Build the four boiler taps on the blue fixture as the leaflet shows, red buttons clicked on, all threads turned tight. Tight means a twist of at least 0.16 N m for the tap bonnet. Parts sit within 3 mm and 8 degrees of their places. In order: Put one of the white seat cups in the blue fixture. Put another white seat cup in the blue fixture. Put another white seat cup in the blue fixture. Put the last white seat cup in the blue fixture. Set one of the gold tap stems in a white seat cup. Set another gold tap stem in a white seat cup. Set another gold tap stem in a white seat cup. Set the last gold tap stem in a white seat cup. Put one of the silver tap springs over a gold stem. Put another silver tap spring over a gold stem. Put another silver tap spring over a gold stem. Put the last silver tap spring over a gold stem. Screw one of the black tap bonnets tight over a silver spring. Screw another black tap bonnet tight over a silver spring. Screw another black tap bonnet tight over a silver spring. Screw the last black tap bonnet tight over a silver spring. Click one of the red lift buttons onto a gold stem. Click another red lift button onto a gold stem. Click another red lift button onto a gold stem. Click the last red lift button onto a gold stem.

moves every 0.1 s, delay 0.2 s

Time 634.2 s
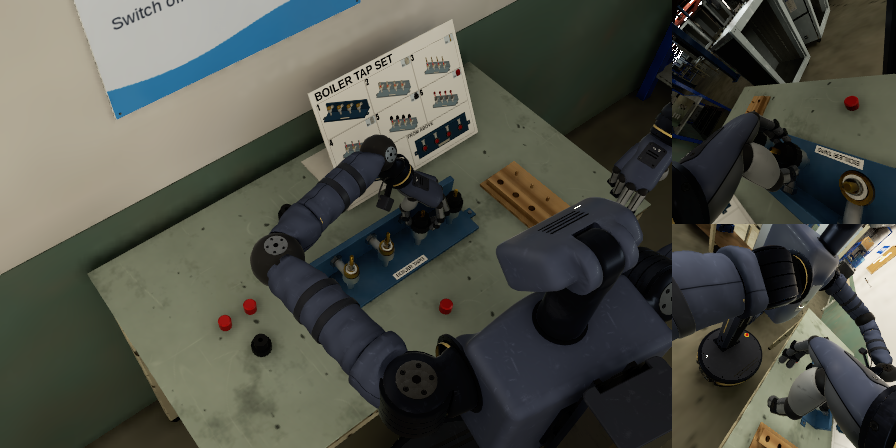C554 R640762448500600500430500429053t515513624i524581625m506581625r490540566l478539560e708759435 L549808472500600501401500517034t516478624i524429626m506428625r490457556l478459551e479758416

L499501501499553501500
L499501501499553501500
L500501500499547501500e540492516
L500501500499538501500
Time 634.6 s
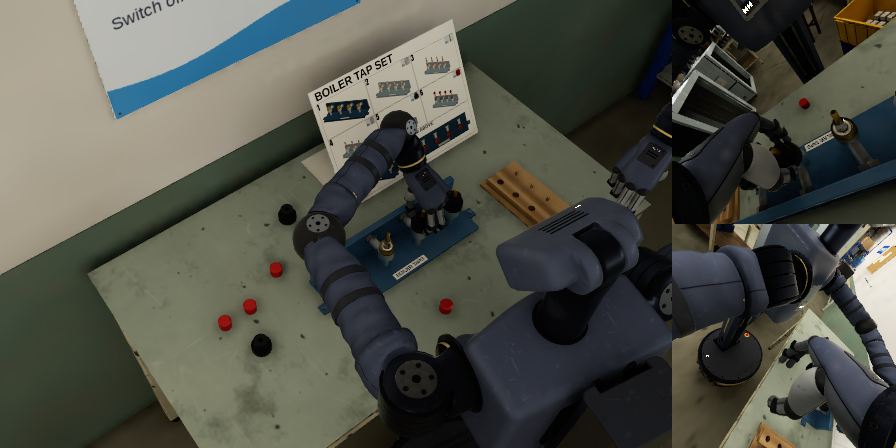C554 R640762448500600500430500429053t515513624i524581625m506581625r490540566l478539560e708759435 L548808472501600501442500581034t516478624i524429626m506428625r490457556l478459551e497758427

L499501500500525501500e518491507
L500501500500512501500
hold
hold
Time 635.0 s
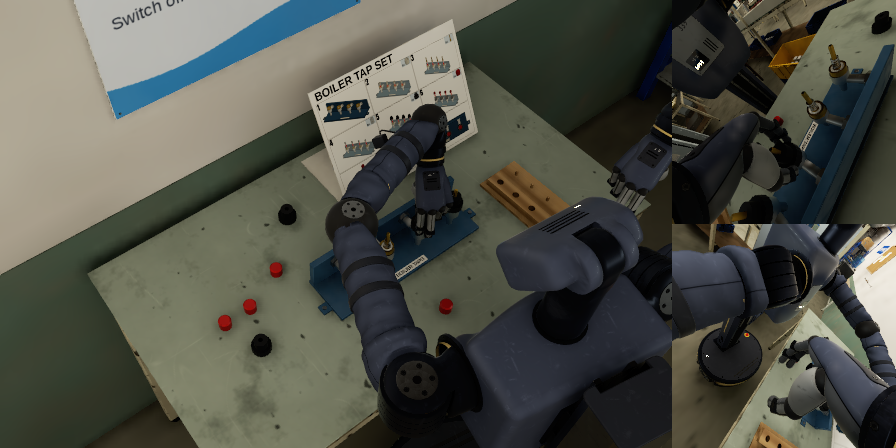C554 R640762448500600500430500429053t515513624i524581625m506581625r490540566l478539560e708759435 L548808472501600500494500600034t516478624i524429626m506428625r490457556l478459551e509755432

L500501500500501500500t500482495i499511497m500509497
L500501500500503500500t500494499i500504499m500503499
L500501500500501500500t500501500i500499500m500499500
L500500501500496501500t500502500i500497500m500498500
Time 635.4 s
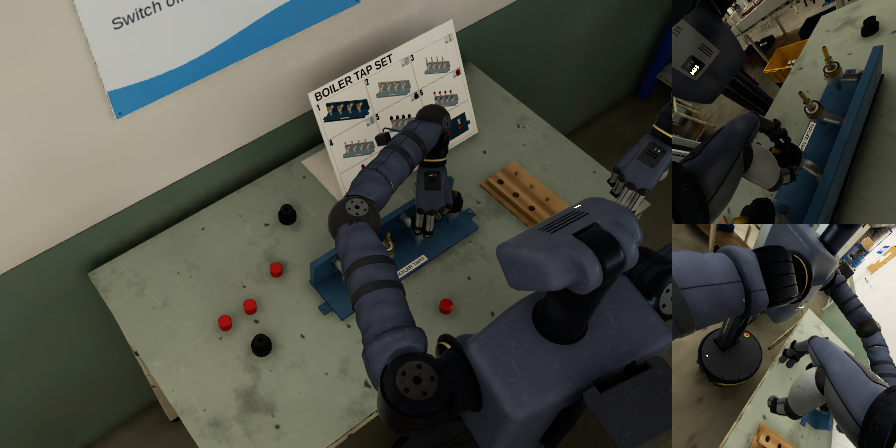C554 R640762448500600500430500429053t515513624i524581625m506581625r490540566l478539560e708759435 L548808472500600500498500600035t515479624i524429626m506428625r490457556l478459551e510754432

L500500501500491500500t500503500i499496500m500497500
L500501500500486500500t500504500i500496500m500496500e492500498
L499500499500478500500t500506500i499493500m500493500r500502504l501501504
L499499500500468500500t500504500i500495500m500495500l500501503
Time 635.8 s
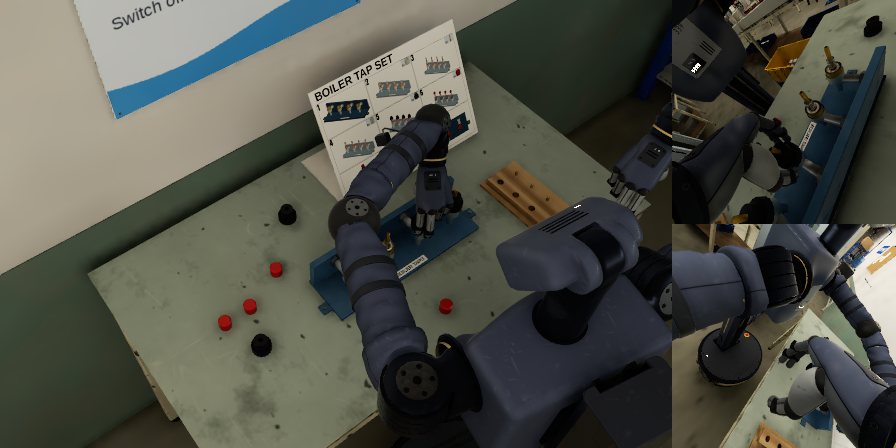C554 R640762448500600500430500429053t515513624i524581625m506581625r490540566l478539560e708759435 L548808472500600500493500600040t515481624i524426626m506426625r490457556l478459551e510754432

L500500500500458500500r500502507l501502506e467504487
L499500500500451500500l500501503
L499500499501448499500r500500504l500500503e452502476
L500500499501448499500r500500502l500500502
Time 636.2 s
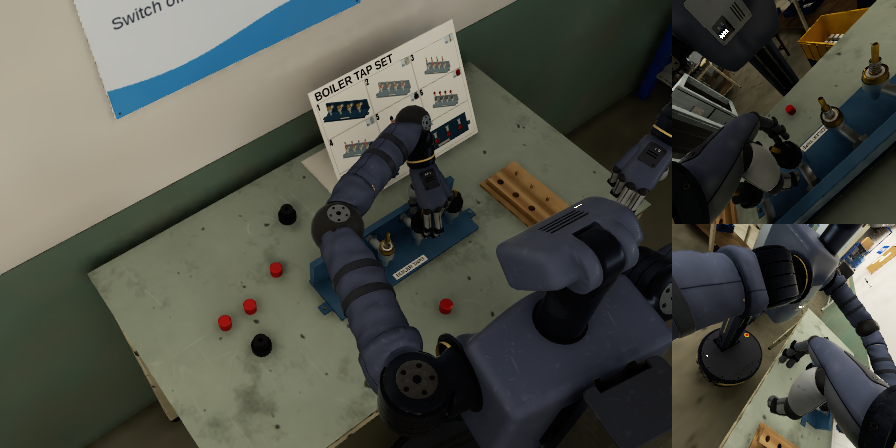C554 R640762448500600500430500429053t515513624i524581625m506581625r490540566l478539560e708759435 L548808472499600500450500587051t515486624i524420626m506420625r490459560l478460554e501756429

L500500499500448499500r500500502e456496470
L500500500500447499500r500500502
L499499500501447499500l501500501e465482469
L500499499501449499500r500501501l501500501e475468474
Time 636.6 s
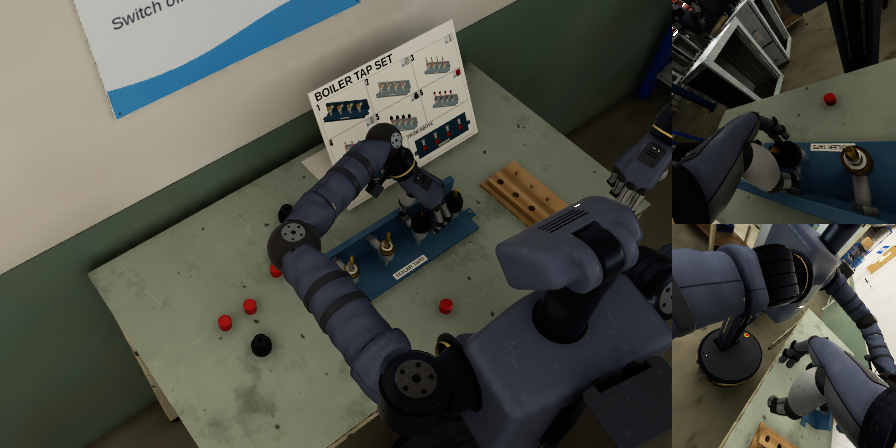C554 R640762448500600500430500429053t515513624i524581625m506581625r490540566l478539560e708759435 L548808472499600500404499528051t515486624i524420626m506420625r490459564l478461558e482755418

L500499499501456499500r500501501
L501499499501464500500l500500501
L500500500501467500500e504461494
L500500500500469500500
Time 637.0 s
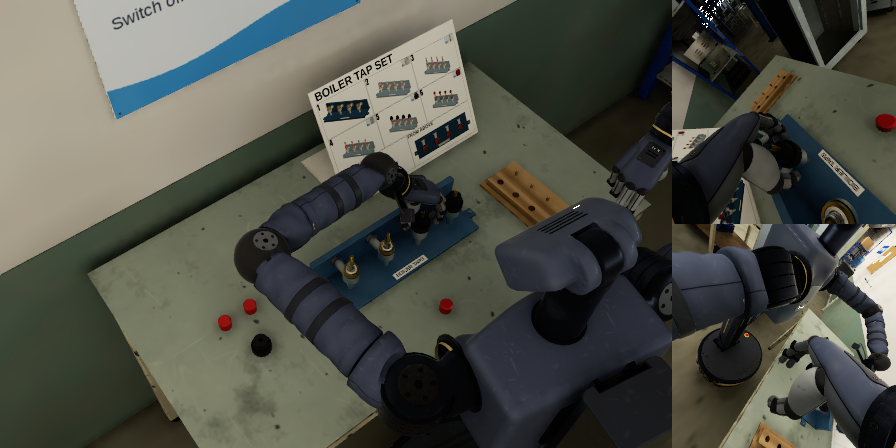C554 R639762448500600500430500429053t515513624i524581625m506581625r490540566l478539560e708759435 L548808472500600500410500457051t515486624i524420626m506420625r490460566l479461559e471744408

L500500499500470500500e507478500
L500500499500471500500e501502502
L500500500500468500500e496522504
L500500501500460500500e502528511
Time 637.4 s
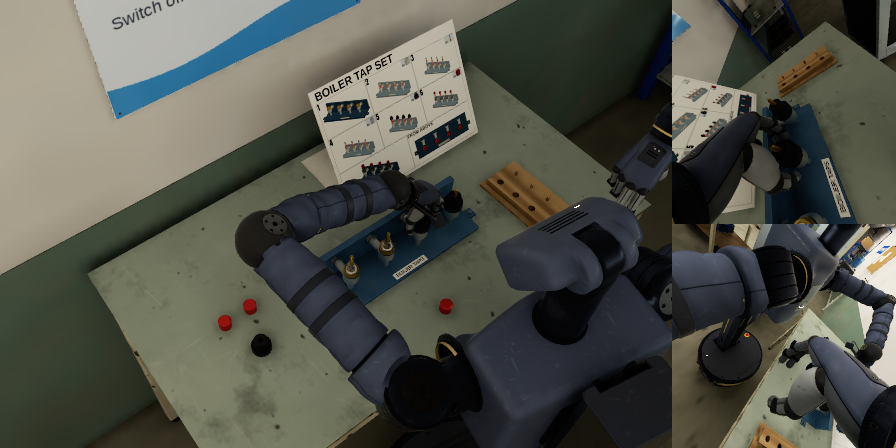C554 R640762448500600500430500429053t515513624i524581625m506581625r490540566l478539560e708759435 L548808472499600500438499422051t515486624i524420626m506420625r490460566l478461560e474731407

L500500501501451500500
L501499501501447500500
L501499500500447500500e535499529
L500499500500447501500
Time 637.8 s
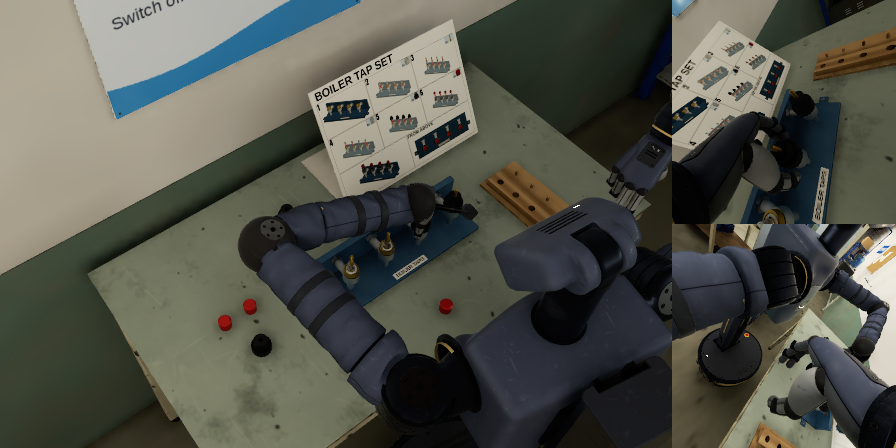C554 R639762448500600500430500429053t515513624i524581625m506581625r490540566l478539560e708759435 L548808472500600500490500400051t515486624i524420626m506420625r490460566l478461560e475739411

L500500500500447501500e543499528
L500501500500447501500e544500525
L500500500499447501500
L501500499499447500500
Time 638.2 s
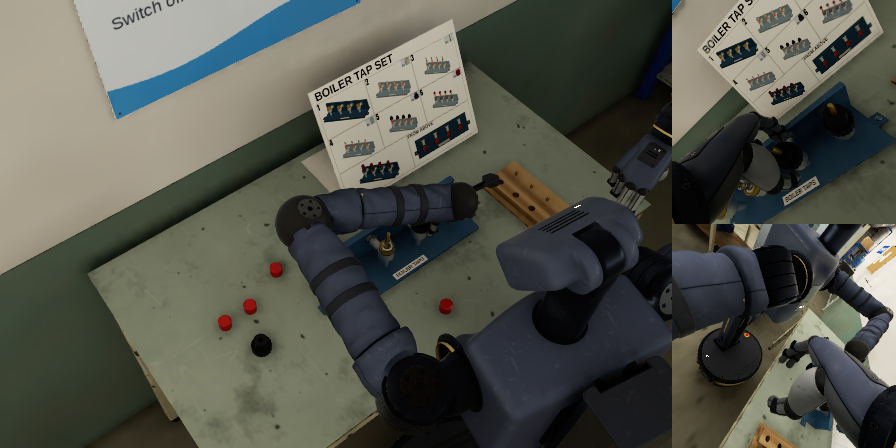C554 R640762448500600500430500429053t515513624i524581625m506581625r490540566l478539560e708759435 L548808472501600501563500422051t515486624i524420626m506420625r490460566l478461560e491740423

L501500499499447500500
L500500499499447500500e530514512
L500500499499451500500e526501508
L500500499500463500500e518493504
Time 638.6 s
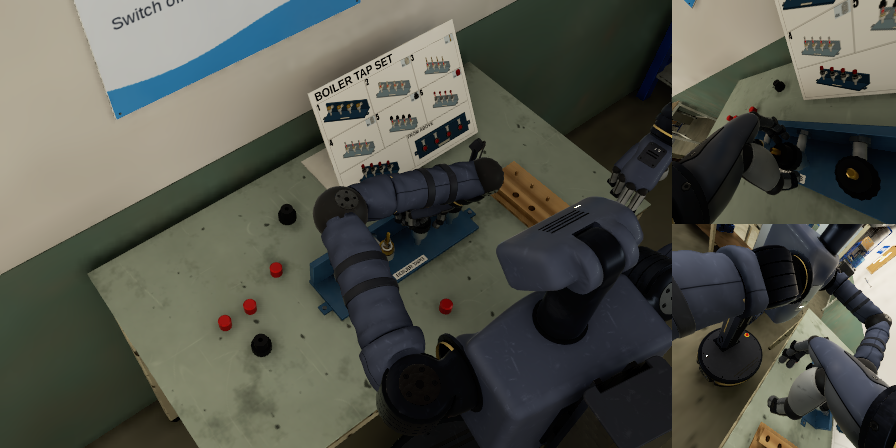C554 R640762448500600500430500429053t515513624i524581625m506581625r490540566l478539560e708759435 L548808472501600501599500489051t515486624i524420626m506420625r490460566l478461560e505745430

L501500499500476501500e515488502
L500500499500483500500e519469499
L499499500500490500500e517469498
L499498501500496500500
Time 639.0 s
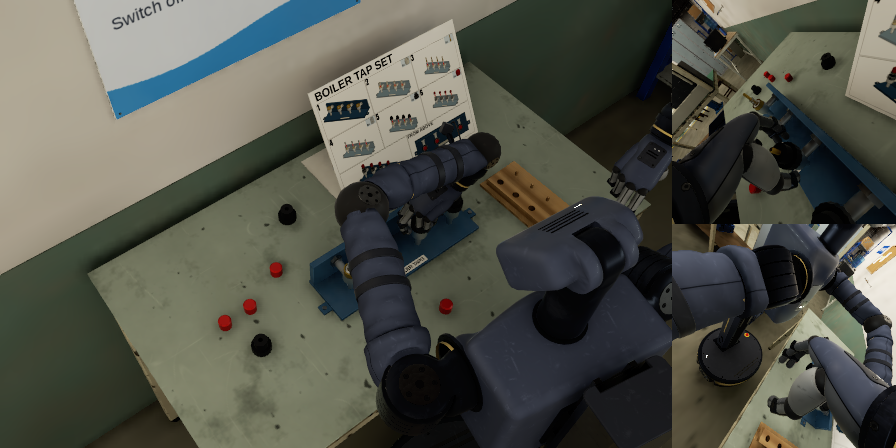C554 R640762448500600500430500429053t515513624i524581625m506581625r490540566l478539560e708759435 L548808472500600500590500544051t515486624i524420626m506420625r490460566l478461560e514744432

hold
hold
hold
hold
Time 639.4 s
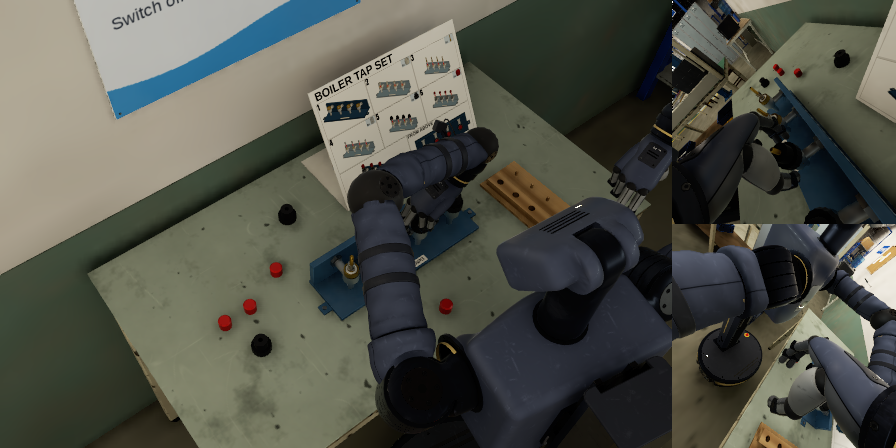C554 R640762448500600500430500429053t515513624i524581625m506581625r490540566l478539560e708759435 L548808472499600500585501552051t515486624i524420626m506420625r490460566l478461560e518736432

L500500499500497500500t500495500i500505500m500505500e505493499
L500500500500494500500e510487498
L500499501500494500500t500495500i500505500m500505500e511487498
L500499500500496499500t500496500i500506500m500505500e508489498
